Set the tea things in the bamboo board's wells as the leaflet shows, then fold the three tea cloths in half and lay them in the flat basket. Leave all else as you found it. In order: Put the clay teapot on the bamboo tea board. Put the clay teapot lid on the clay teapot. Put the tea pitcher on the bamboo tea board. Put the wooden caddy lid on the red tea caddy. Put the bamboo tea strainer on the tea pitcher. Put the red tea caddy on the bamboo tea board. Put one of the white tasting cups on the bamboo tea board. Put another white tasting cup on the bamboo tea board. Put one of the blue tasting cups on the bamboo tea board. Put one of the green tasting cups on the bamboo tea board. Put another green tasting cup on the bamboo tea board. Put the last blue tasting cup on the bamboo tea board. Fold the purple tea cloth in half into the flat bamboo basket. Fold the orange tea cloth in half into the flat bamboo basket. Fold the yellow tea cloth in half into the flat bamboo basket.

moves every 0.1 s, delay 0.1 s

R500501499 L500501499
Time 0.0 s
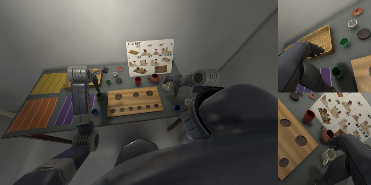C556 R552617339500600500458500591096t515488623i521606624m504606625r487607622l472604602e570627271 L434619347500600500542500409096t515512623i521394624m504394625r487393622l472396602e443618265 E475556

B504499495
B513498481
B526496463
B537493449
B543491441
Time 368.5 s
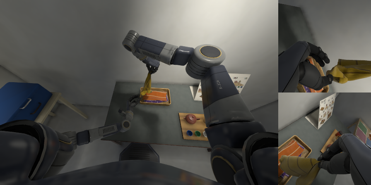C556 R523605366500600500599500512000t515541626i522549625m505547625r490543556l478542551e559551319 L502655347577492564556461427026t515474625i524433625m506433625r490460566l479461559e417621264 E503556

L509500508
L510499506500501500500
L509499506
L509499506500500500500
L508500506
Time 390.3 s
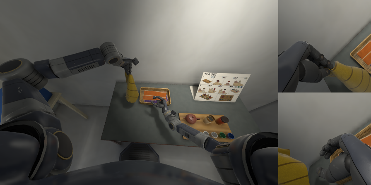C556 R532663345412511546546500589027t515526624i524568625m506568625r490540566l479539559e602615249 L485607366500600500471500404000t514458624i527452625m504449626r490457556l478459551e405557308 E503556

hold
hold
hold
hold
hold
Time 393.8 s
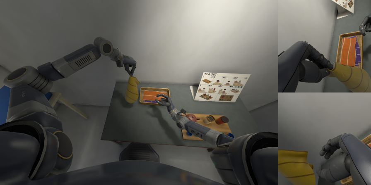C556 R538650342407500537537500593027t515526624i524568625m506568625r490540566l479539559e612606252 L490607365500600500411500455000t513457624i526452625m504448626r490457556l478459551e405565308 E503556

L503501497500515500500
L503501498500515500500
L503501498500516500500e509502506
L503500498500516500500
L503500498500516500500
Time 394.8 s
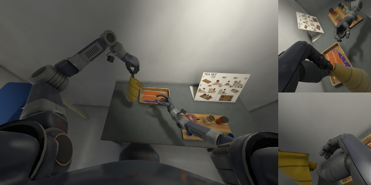C556 R538650342407500537537500593027t515526624i524568625m506568625r490540566l479539559e612606252 L494607363500600500401500513000t512457624i526453625m504448626r490457556l478459551e417568315 E503556

L503500498500515500500
L503501498501515500500
L503501498501516500500
L503500498500516500500
L503500498500515500500
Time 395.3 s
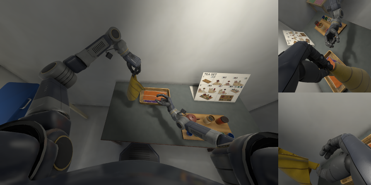C556 R538650342407500537537500593027t515526624i524568625m506568625r490540566l479539559e612606252 L495607363500600500409500541000t512457624i526453625m504448626r490457556l478459551e425566319 E503556

L503501498500515500500
L503500498500515500500
L503500498500513500500
L502500498500511501500
L501501499500507501500
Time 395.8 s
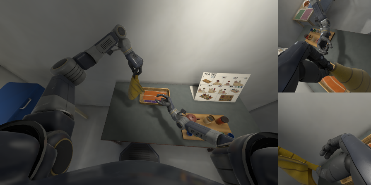C556 R538650342407500537537500593027t515526624i524568625m506568625r490540566l479539559e612606252 L497607363500600500422500563000t512457624i526453624m504448627r490457556l478459551e434565322 E503556

L501501499500504500500
L500500498500502500500m501513493
hold
hold
L499501499
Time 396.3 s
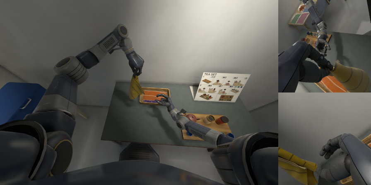C556 R538650342407500537537500593027t515526624i524568625m506568625r490540566l479539559e612606252 L497607363500600500425500566000t513457624i526454624m509448627r490457556l478459551e436564322 E503556

hold
hold
hold
hold
hold
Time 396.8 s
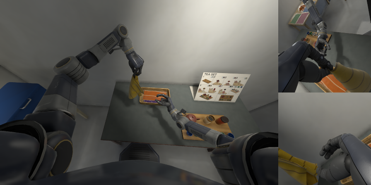C556 R538650342407500537537500593027t515526624i524568625m506568625r490540566l479539559e612606252 L497607363500600500425500566000t513457624i526454624m509448627r490457556l478459551e436564322 E503556

hold
hold
hold
L499501498
Le498496500
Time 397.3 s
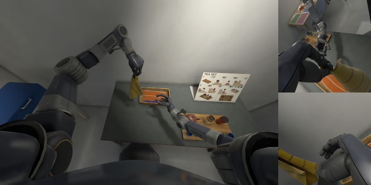C556 R538650342407500537537500593027t515526624i524568625m506568625r490540566l479539559e612606252 L497607362500600500425500566000t513457624i526454624m509448627r490457556l478459551e436565322 E503556

hold
hold
hold
hold
hold
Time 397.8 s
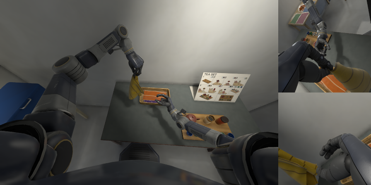C556 R538650342407500537537500593027t515526624i524568625m506568625r490540566l479539559e612606252 L497608362500600500425500566000t513457624i526454624m509448627r490457556l478459551e435564322 E503556

hold
L500500499
hold
hold
hold
hold
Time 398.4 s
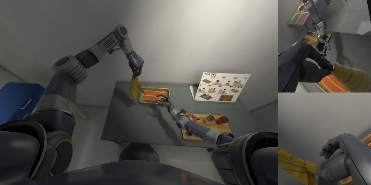C556 R538650342407500537537500593027t515526624i524568625m506568625r490540566l479539559e612606252 L497608362500600500425500566000t513457624i526454624m509448627r490457556l478459551e436563322 E503556

hold
hold
hold
hold
hold
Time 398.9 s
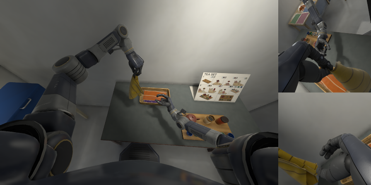C556 R538650342407500537537500593027t515526624i524568625m506568625r490540566l479539559e612606252 L497608362500600500425500566000t513457624i526454624m509448627r490457556l478459551e436563322 E503556

hold
hold
hold
hold
hold
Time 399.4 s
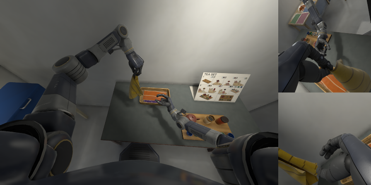C556 R538650342407500537537500593027t515526624i524568625m506568625r490540566l479539559e612606252 L497608362500600500425500566000t513457624i526454624m509448627r490457556l478459551e436563322 E503556

hold
hold
hold
hold
hold
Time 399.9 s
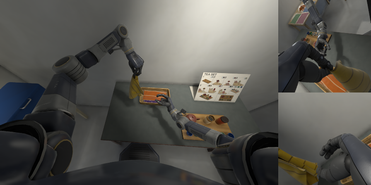C556 R538650342407500537537500593027t515526624i524568625m506568625r490540566l479539559e612606252 L497608362500600500425500566000t513457624i526454624m509448627r490457556l478459551e436563322 E503556

hold
hold
hold
hold
hold
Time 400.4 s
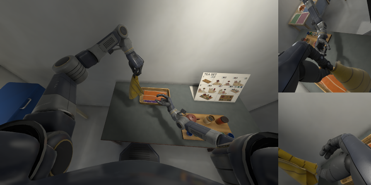C556 R538650342407500537537500593027t515526624i524568625m506568625r490540566l479539559e612606252 L497608362500600500425500566000t513457624i526454624m509448627r490457556l478459551e436563322 E503556

hold
hold
hold
hold
hold
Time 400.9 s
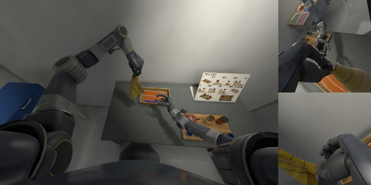C556 R538650342407500537537500593027t515526624i524568625m506568625r490540566l479539559e612606252 L497608362500600500425500566000t513457624i526454624m509448627r490457556l478459551e436563322 E503556

hold
R496499501500500498500
R493497502499500496500
R489494504497500494500
R486493505496500492500
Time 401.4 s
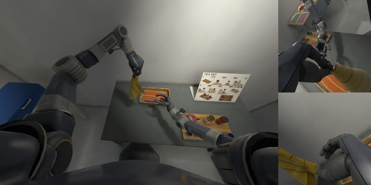C556 R536650343407505537537500593027t515526624i524568625m506568625r490540566l479539559e612606251 L497608362500600500425500566000t513457624i526454624m509448627r490457556l478459551e436563322 E503556

R485492505497500491500
R485492505497500491500
R484492506496500491500
R484492506496500491500
R483492506497500491500
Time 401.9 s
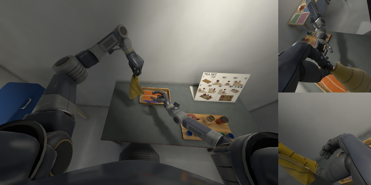C556 R528646346409522536537500593027t515526624i524568625m506568625r490540566l479539559e607612245 L497608362500600500425500566000t513457624i526454624m509448627r490457556l478459551e436563322 E503556

R483493506497501492500
R484497505498501494500
R486500505498500496500
R487503504
R488505504500500499500
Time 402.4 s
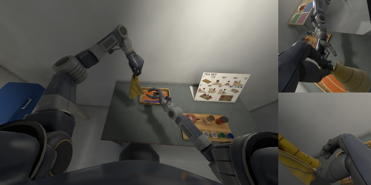C556 R520644350413534535537501593027t515526624i524568625m506568625r490540566l479539559e589623238 L497607363500600500425500566000t513457624i526454624m509448627r490457556l478459551e436563322 E503556

R488506504
R488506503
R488505502
R491504502
R495503501
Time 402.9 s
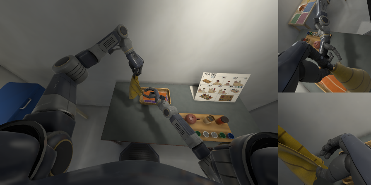C556 R514646352413534535537500593027t515526624i524568625m506568625r490540566l479539559e582627240 L497608363500600500425500566000t513457624i526454624m509448627r490457556l478459551e436563322 E503556

hold
R500500499
hold
hold
hold
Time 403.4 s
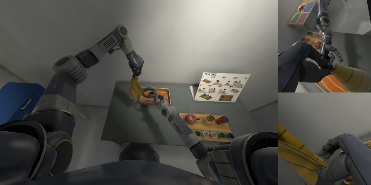C556 R513647353413535535537500593027t515526624i524568625m506568625r490540566l479539559e581627240 L497608362500600500425500566000t513457624i526454624m509448627r490457556l478459551e436563322 E503556

hold
hold
hold
hold
hold
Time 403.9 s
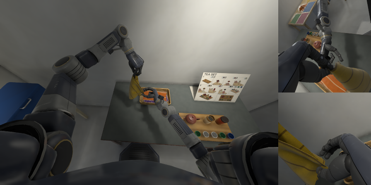C556 R513647353413534535537500593027t515526624i524568625m506568625r490540566l479539559e581627240 L497608362500600500425500566000t513457624i526454624m509448627r490457556l478459551e436563322 E503556

hold
hold
hold
hold
hold
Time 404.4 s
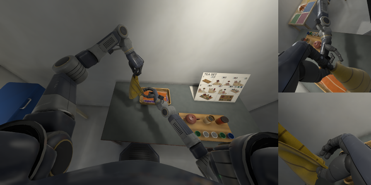C556 R513647353413534535537500593027t515526624i524568625m506568625r490540566l479539559e581627240 L497608362500600500425500566000t513457624i526454624m509448627r490457556l478459551e436563322 E503556

hold
Rt500505500i500495500m500495500
hold
Rt500505500i500495500m500495500
Rt500504500i500495500m500495500
Rt500504500i500495500m500495500
Rt500504500i500495500m500495500
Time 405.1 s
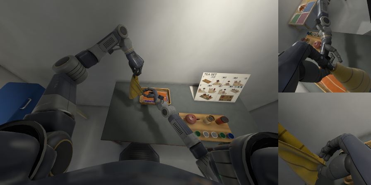C556 R513647353413534535537500593012t515533624i524560625m506560625r490540566l479539559e581627240 L497608362500600500425500566000t513457624i526454624m509448627r490457556l478459551e436563322 E503556

Rt500504500i500495500m500495500
Rt500504500i500495500m500495500
Rt500505500i500494500m500495500
Rt500505500i500495500m500495500
Rt500505500i500494499m500495500
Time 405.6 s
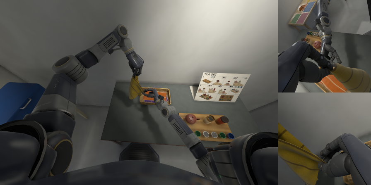C556 R513647353413534535537500593000t515539625i524552626m507553626r490540566l479539559e581627240 L497608363500600500425500566000t513457624i526454624m509448627r490457556l478459551e436563322 E503556

Rt500506500i500494499m500494500
Rt500508499
Rt500508498i498496499m499495498
Rt501518494i497492497m498490495r500500498l500501498
Rt502526490i496489495m498487492r500500497l501500497
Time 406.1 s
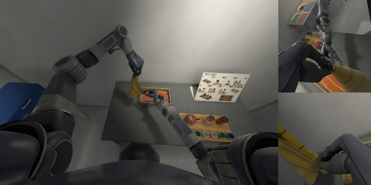C556 R513647353413534535537500593000t515539626i525550626m506551627r490540566l479539559e581627240 L497608362500600500425500566000t513457624i526454624m509448627r490457556l478459551e436563322 E503556

Rt503528489i495488495m499486492l501500497
Ri495489495r500500497l501501497
R502499500500500499500r500500497l501500498 L500501500500498500500
R504498501499500498500i497488495l500500498 L500501501500496500500
R505497501499499498500r500500497l500500498 L500500501500494500500
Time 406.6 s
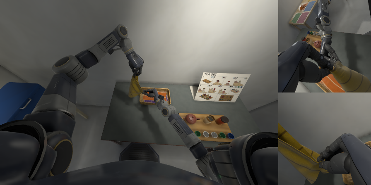C556 R514646353413536535537500593000t514542625i524550625m503549626r490540561l479539555e581627240 L497608363500600500423500564000t514457624i526454624m509448627r490457556l478459551e435564322 E503556

R506496501499499498500l500500498 L500500501500493500500
R507496501499499497500r500501497l500501498 L499500502500492500500
R507496501500499497500 L500500502501492500500
R507495502500500497500r500501498l500501499 L500501502501491500500
R508495502499500497500r500501499l500501499 L500501503500491500500
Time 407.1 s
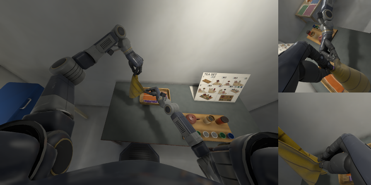C556 R517644354415541533536500593000t513541625i522550626m503549626r490541557l479541552e582626241 L497608365500600500414500552000t514457624i526453625m509448627r490457556l478459551e432565321 E503556

R508494503499499497500 L500500503500490500500
R509494503499499496500r499501499l500501499 L501500503500489499500
R510494503498499496500r499501499 L501500503500489499500
R510494503498499496500 L501500504500489500500
R510493504499499496500r500501499 L501501504500489500500t503478491
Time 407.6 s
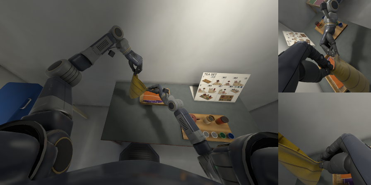C556 R522641356417547530535500594000t513542625i522550626m503549626r490542556l478542551e584626243 L498607367500600500407500536000t514457624i526453625m509448627r490457556l478459551e429566320 E503556

R511493504499499496500 L501501504500488500500i494509496e492497498
R512492504499499496500 L502500504500487500500e492497498
R513491505499499496500 L503500505501487500500
R513491506498499496500 L503500506501487500500i495513495
R514492507498499495500 L504500505500487500500
